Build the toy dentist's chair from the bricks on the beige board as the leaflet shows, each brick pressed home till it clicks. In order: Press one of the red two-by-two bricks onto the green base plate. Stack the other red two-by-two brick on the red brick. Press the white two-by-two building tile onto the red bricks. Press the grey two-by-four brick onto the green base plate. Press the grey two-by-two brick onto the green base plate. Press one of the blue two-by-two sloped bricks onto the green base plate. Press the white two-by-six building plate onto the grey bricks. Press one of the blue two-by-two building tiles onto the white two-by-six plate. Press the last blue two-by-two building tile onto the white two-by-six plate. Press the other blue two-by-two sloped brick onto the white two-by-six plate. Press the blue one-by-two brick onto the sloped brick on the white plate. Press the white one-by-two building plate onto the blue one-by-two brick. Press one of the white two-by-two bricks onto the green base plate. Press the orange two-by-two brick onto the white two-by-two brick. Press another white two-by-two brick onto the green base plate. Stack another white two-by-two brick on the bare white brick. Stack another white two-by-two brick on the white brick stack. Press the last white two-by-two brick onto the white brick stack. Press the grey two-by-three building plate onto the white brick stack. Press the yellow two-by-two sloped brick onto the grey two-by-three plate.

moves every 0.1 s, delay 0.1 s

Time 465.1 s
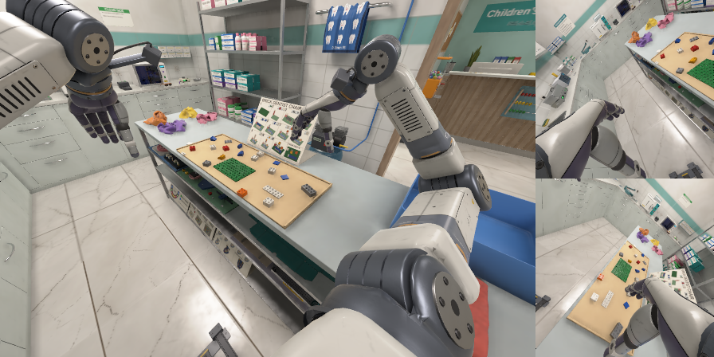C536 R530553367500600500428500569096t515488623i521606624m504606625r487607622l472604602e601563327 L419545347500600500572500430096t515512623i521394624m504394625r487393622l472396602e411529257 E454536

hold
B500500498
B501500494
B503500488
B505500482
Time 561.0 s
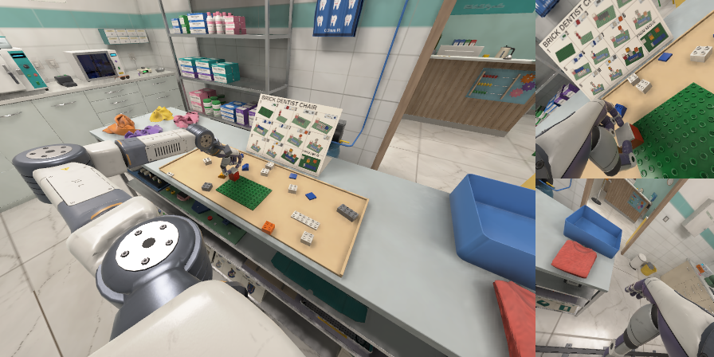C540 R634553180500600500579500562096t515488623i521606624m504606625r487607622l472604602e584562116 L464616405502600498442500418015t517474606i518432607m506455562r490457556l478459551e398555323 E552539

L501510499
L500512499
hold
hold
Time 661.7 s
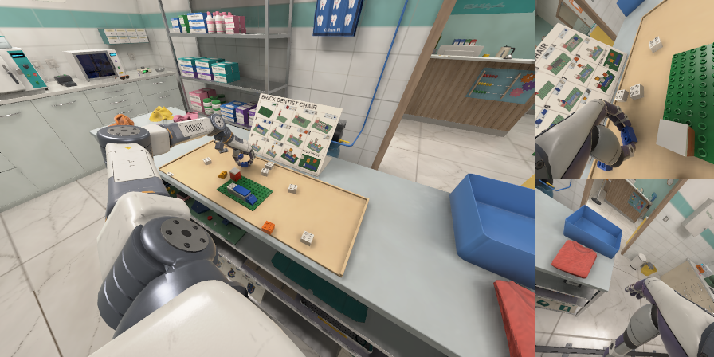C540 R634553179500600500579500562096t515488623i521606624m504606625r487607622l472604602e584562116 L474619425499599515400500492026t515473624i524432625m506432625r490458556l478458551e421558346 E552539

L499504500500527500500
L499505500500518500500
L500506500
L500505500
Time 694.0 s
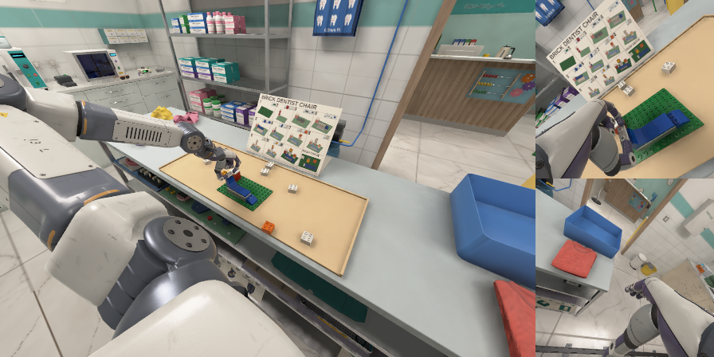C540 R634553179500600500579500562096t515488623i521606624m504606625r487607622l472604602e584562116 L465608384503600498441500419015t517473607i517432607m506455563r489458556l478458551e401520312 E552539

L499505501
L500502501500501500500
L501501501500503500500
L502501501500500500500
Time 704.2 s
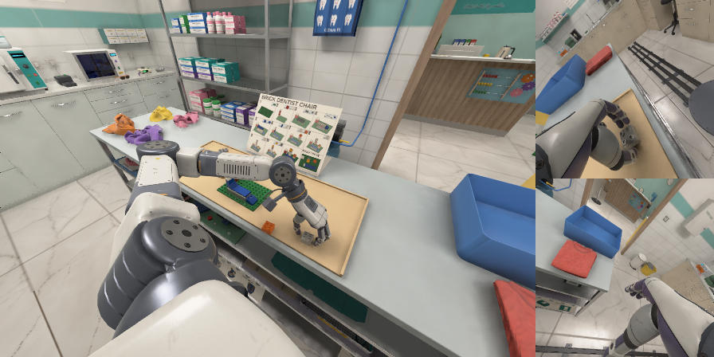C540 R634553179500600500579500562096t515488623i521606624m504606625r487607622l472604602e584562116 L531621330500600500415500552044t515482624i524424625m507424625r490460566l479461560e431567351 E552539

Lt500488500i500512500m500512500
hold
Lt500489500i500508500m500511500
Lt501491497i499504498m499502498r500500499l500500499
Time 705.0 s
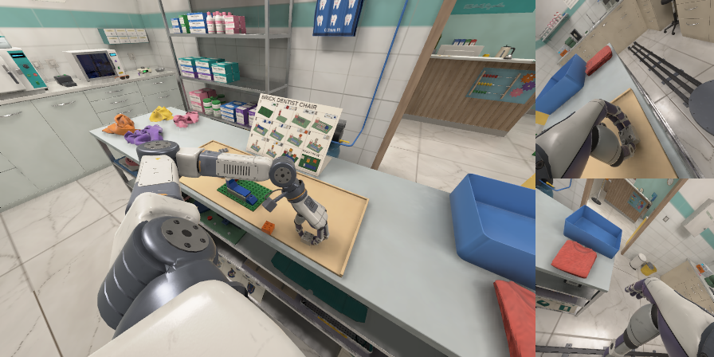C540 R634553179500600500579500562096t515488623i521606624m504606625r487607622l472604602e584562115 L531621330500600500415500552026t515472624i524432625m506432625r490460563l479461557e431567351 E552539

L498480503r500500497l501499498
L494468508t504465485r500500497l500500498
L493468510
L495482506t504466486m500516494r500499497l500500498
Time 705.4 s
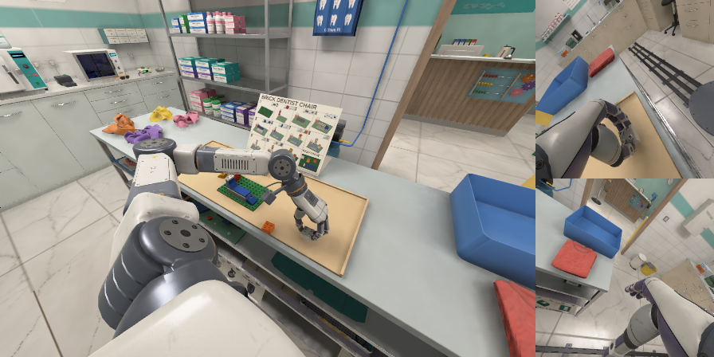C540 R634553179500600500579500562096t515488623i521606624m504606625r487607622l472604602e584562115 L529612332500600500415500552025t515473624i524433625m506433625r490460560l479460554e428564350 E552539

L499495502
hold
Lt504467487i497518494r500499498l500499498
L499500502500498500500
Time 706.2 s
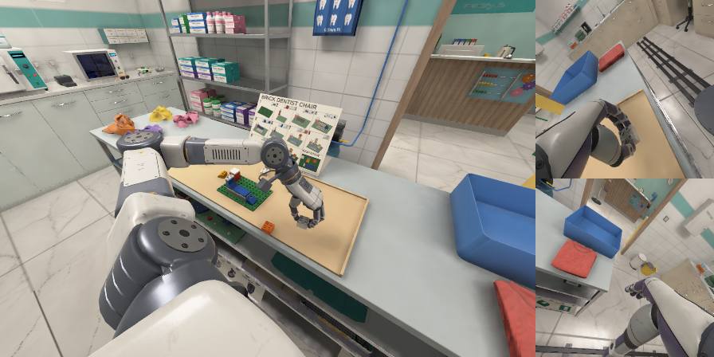C540 R634553179500600500579500562096t515488623i521606624m504606625r487607622l472604602e584562115 L524608340500600500404500528026t515473624i523433625m506432625r490458556l478459551e420555345 E552539

L469499544500468500500
L469500544500468500500e476471475
L469501544500469500500
L469502544501469499500
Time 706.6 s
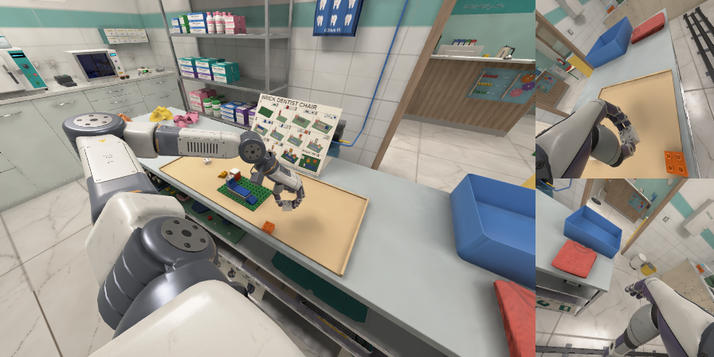C540 R634553179500600500579500562096t515488623i521606624m504606625r487607622l472604602e584562115 L513608355501600499400500490026t514473624i523433625m506432625r489457556l478459551e410543335 E552539

L468504544500469500500
L468506544500468500500
L469509544500469500500
L471513541501469500500
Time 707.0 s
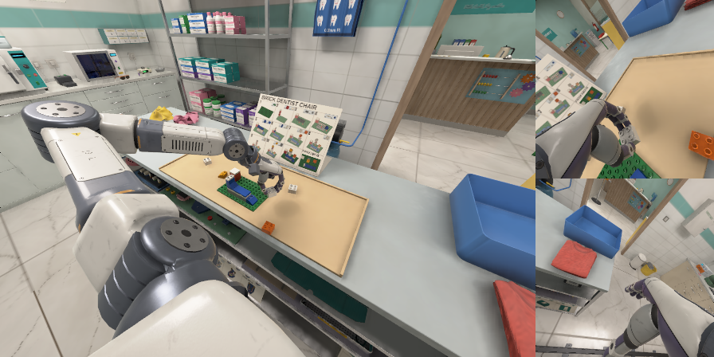C540 R634553179500600500579500562096t515488623i521606624m504606625r487607622l472604602e584562116 L500610373501600499414501449026t514473624i523433625m506432625r489457556l478459551e407536330 E552539

L478517531501469500500
L485518520501470500500
L494512510501481500500
hold
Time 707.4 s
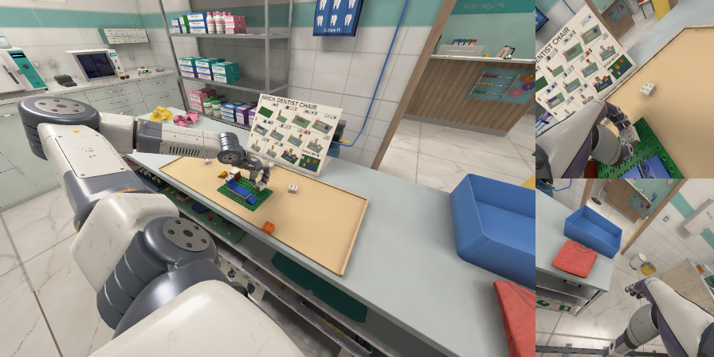C540 R634553179500600500579500562096t515488623i521606624m504606625r487607622l472604602e584562115 L492616385502600501443502418026t514473624i523433625m506432625r489457556l478459551e407538331 E552539

hold
L501500499500500501500
hold
hold
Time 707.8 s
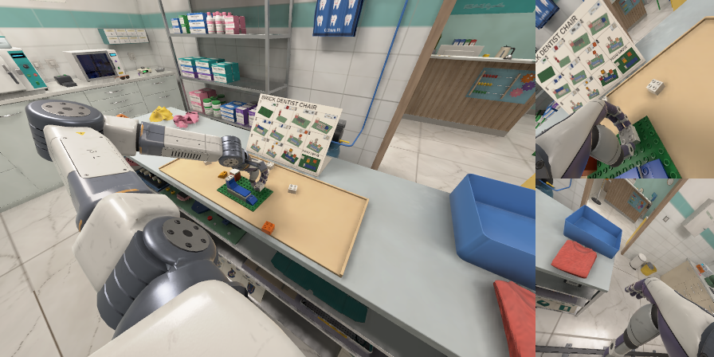C540 R634553179500600500579500562096t515488623i521606624m504606625r487607622l472604602e584562115 L492616385501600501444502417026t514473624i523433625m506432625r489457556l478459551e407538332 E552539

hold
L501504500499502500500
L501508500499503499500
L501508501
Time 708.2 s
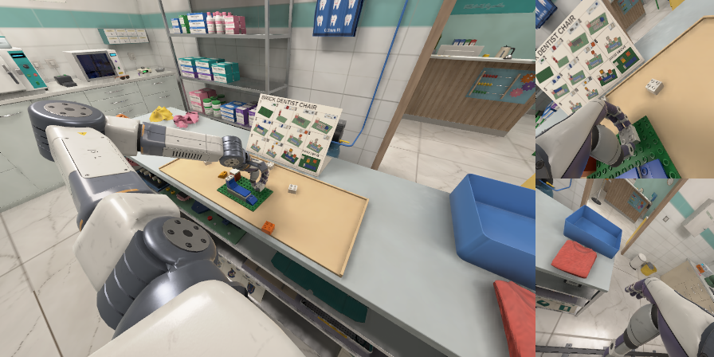C540 R634553179500600500579500562096t515488623i521606624m504606625r487607622l472604602e584562116 L492618385501600500442501419026t514473624i523433625m506432625r489457556l478459551e408538332 E552539

L500505501500500500500
L499502501500501500500
L498501501500503500500
L497501500500500500500
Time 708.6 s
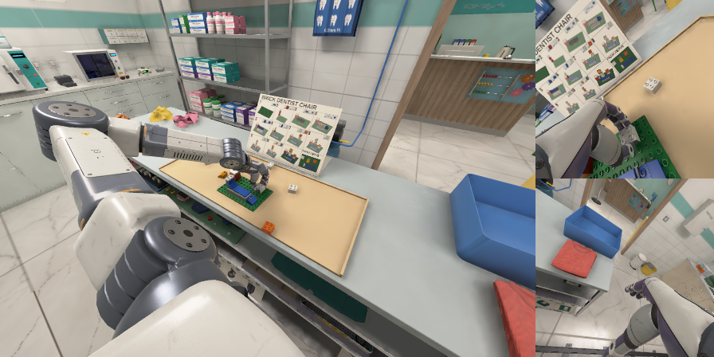C540 R634553180500600500579500562096t515488623i521606624m504606625r487607622l472604602e584562116 L492619385502600500440501420026t514473624i523433625m506432625r489457556l478459551e408539332 E552539

L498501499500496500500
L499501498500498500500
L501501498500502500500
L501501499
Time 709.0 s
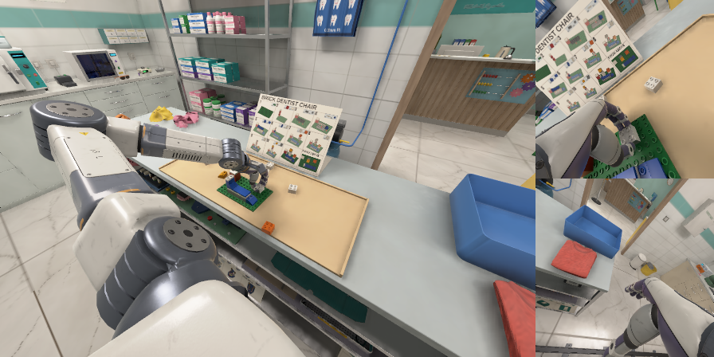C540 R634553179500600500579500562096t515488623i521606624m504606625r487607622l472604602e584562115 L492619385502600500441501419026t514473624i523433625m506432625r489457556l478459551e408538332 E552539

L502501500500500500500
L501501500
L500502501
L499508500
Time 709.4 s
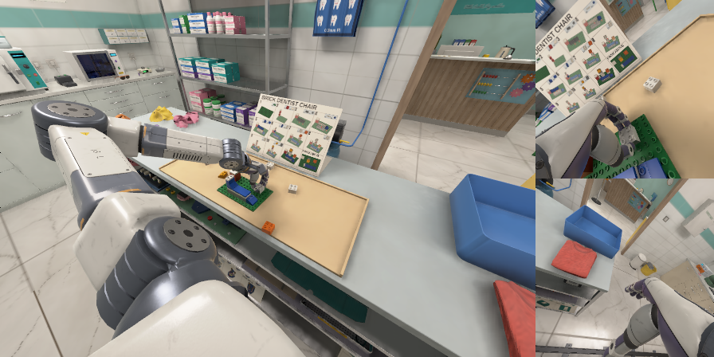C540 R634553179500600500579500562096t515488623i521606624m504606625r487607622l472604602e584562116 L492619385502600500441501419026t514473624i523433625m506432625r489457556l478459551e408538332 E552539

L499513500
L499513500
Lt505467487
Lt505466486m500516494
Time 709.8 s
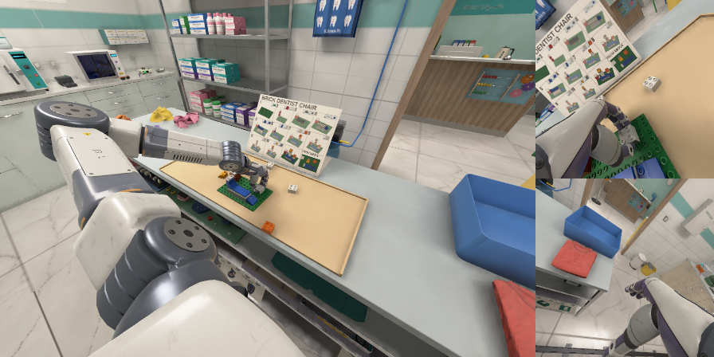C539 R634553180500600500579500562096t515488623i521606624m504606625r487607622l472604602e584562116 L492620386502600501441502419025t514473624i523433625m506433625r489457556l478459551e408539333 E552539

L499510500
Lt505465485i498519494m499517493
L499508500t502481494i499510497m499509497
L499504500t499500500i499500500m500501500
L499502500t500502500i500498500m500498500
L499501500t500504500i500496500m500496500
Lt501508500i500493500m500492500r500501502l500501501
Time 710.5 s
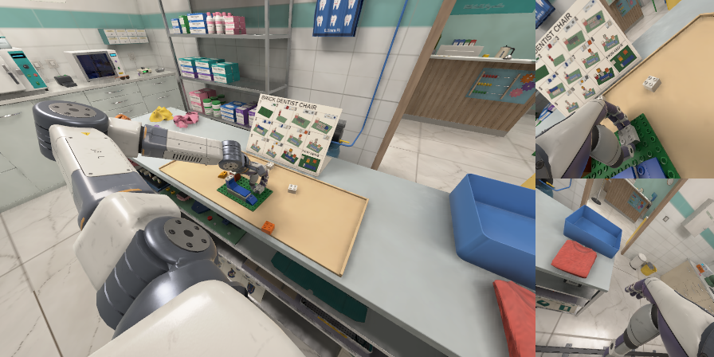C540 R634553179500600500579500562096t515488623i521606624m504606625r487607622l472604602e584562115 L492621385502600500441501419030t514475624i523430625m506430625r489457556l478459551e408539332 E552539

L500498500t501508500i500493500m500493500r501504503l501502505
L500496500t501504500i500497500m500497500r500501505l500501504
L500492500m500501500r500501503l500501503
L500485498500506500500r500500506l500500503e495496493
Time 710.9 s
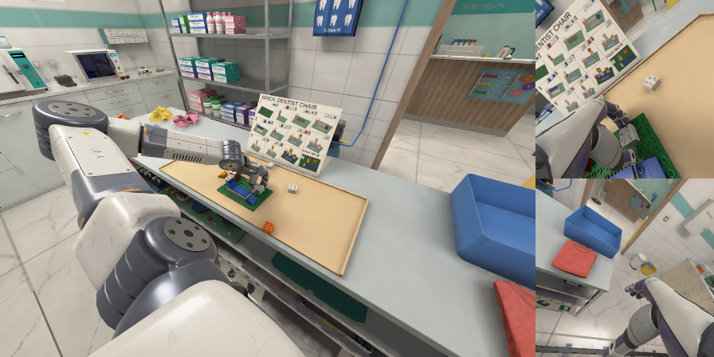C540 R634553179500600500579500562096t515488623i521606624m504606625r487607622l472604602e584562116 L492620385502600500441501419043t515482624i523424625m506424625r490459560l478460555e408538332 E552539

L501476494500517501500
L503472486500526500500i500499500m500499500r500500504l501499503
L505473477500530500500t500501500r500500502l501500502
L507479468500530500500
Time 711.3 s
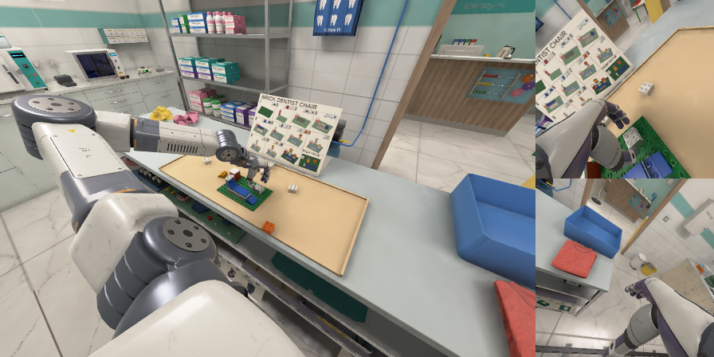C540 R634553179500600500579500562096t515488623i521606624m504606625r487607622l472604602e584562115 L492610381501600500423501436043t515482624i523424625m506425625r490460565l478460558e405533327 E552539

L508485463500530500500
L509491460500531500500l500501501
L509496460500531500500
L509499460499530500500
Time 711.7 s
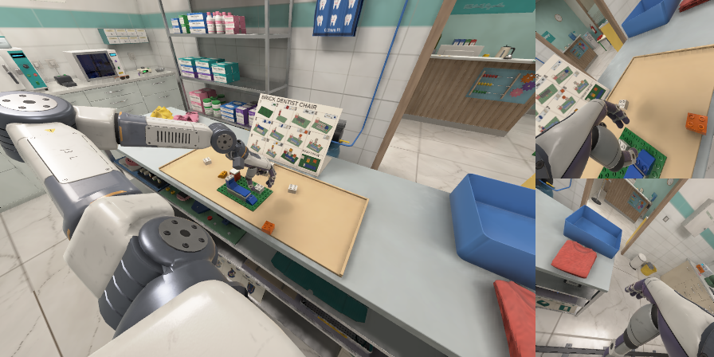C540 R634553180500600500579500562096t515488623i521606624m504606625r487607622l472604602e584562116 L496605366501600500404501472044t515483624i523424625m506424625r490460566l479461559e402534324 E552539

L508502459499530500500
L509504459500530501500
L509506460500530501500
L508508464500530500500
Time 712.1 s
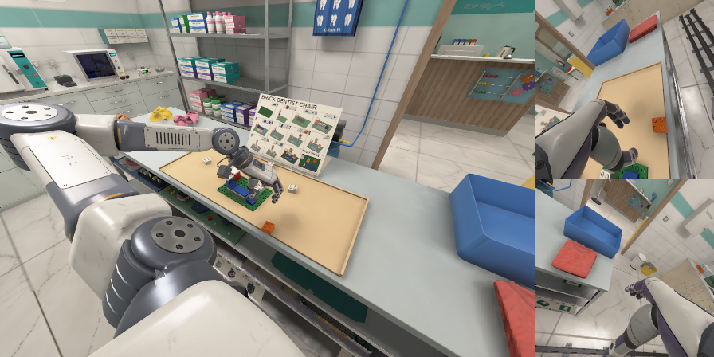C540 R634553179500600500579500562096t515488623i521606624m504606625r487607622l472604602e584562116 L499605350500600500401500513044t515483624i523424625m506424625r490460566l478461560e403539326 E552539

L506510472499530500500
L503508483500524500500
L501505492500513500500
L500501498
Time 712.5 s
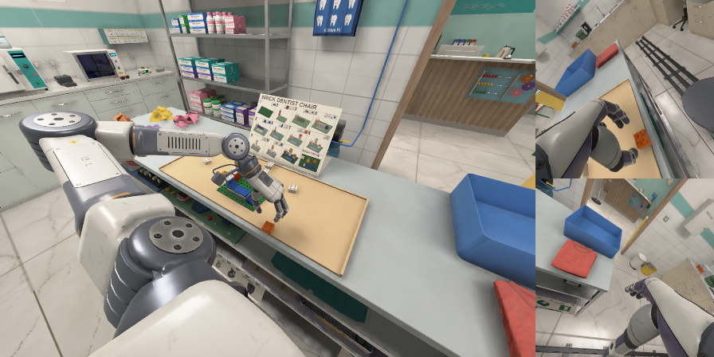C540 R634553179500600500579500562096t515488623i521606624m504606625r487607622l472604602e584562115 L501608340500600501412500548044t515483624i523424625m506424625r490460566l478461560e405543331 E552539

hold
hold
L500514500
L500527499
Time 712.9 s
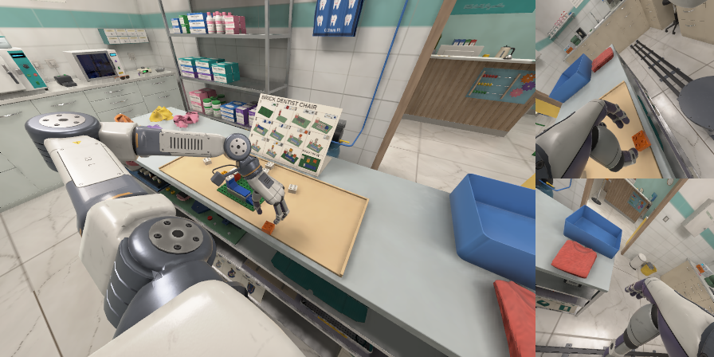C540 R634553179500600500579500562096t515488623i521606624m504606625r487607622l472604602e584562116 L501609340500600500413500548044t515483624i523424625m506424625r490460566l478461560e406543331 E552539

L500531499499501501500
L500525500500501500500
L500517500
L500510500
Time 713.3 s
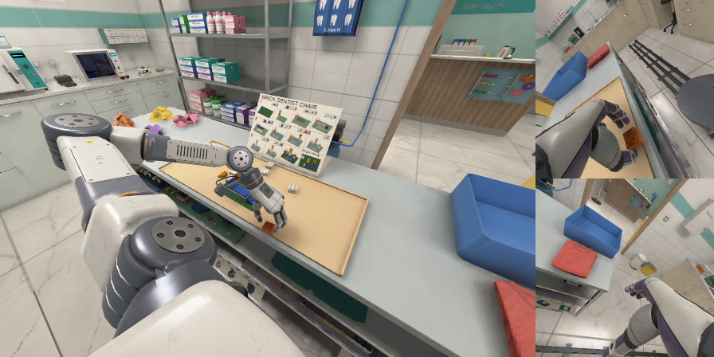C540 R634553179500600500579500562096t515488623i521606624m504606625r487607622l472604602e584562115 L501620340500600500413500549044t515483624i523424625m506424625r490460566l478461560e408545334 E552539

L500505500
hold
L500500500
Lt500494500i500506500m500505500
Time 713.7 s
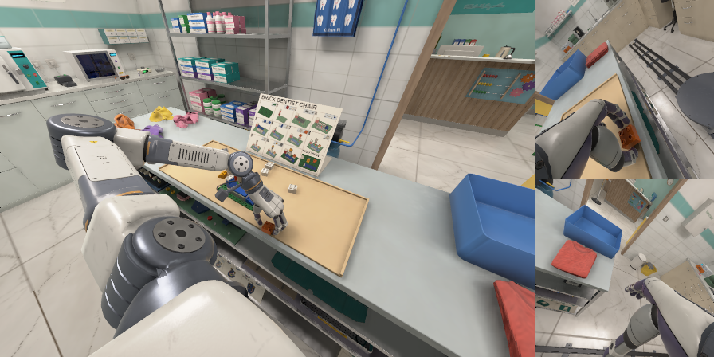C540 R634553179500600500579500562096t515488623i521606624m504606625r487607622l472604602e584562115 L501622340500600500413500549044t515483624i523424625m506424625r490460566l478461560e408545334 E552539

Lt500488500i500512500m500511500
Li500512500m500511500
Lt500496500i500501500m500503500
Lt501489497i499504498m500504498r500500499l500499499
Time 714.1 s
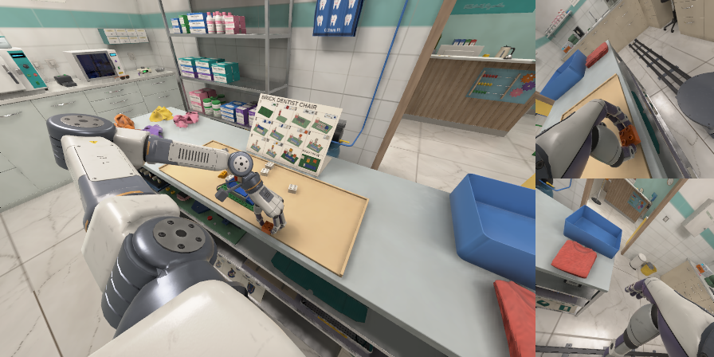C540 R634553179500600500579500562096t515488623i521606624m504606625r487607622l472604602e584562116 L501621340500600500413500549029t515476625i524432626m506432626r490460566l478461560e408545334 E552539

Lt503474491i499511496m500510495r500500497l501500497
L500499500t504466486i498518494m499516493l501499497
L500494500r500500497
L500487501t503467487i498520494m499518493r500500497l501499498
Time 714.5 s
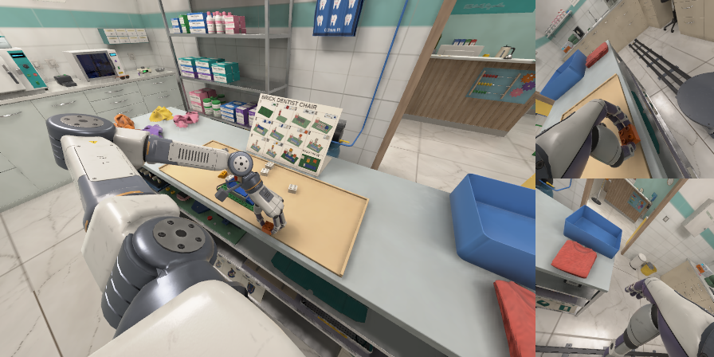C540 R634553179500600500579500562096t515488623i521606624m504606625r487607622l472604602e584562115 L501621340500600500413500549026t516472623i523432625m505432625r490460563l479460557e408545334 E552539

L499475507l500500498
L498466512t503467486r500500497l500500498
L498474510
L499489504t503466486r500499497l500499498
